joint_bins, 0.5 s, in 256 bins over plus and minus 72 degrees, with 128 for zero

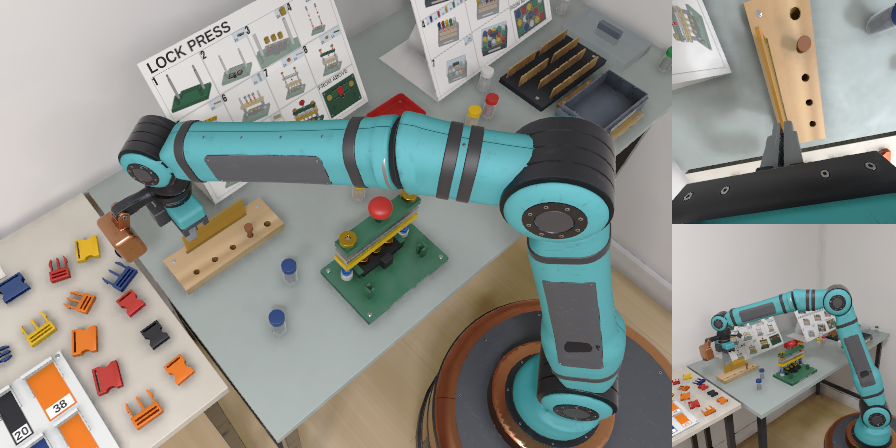R joints -14 16 90 0 73 -55, 793 180 75, 0 0 -100, -93 36 0, 3. Camera 304 525 949, 26 -47 -84, -88 -48 0

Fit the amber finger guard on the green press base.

123 120 127 128 137 133 0
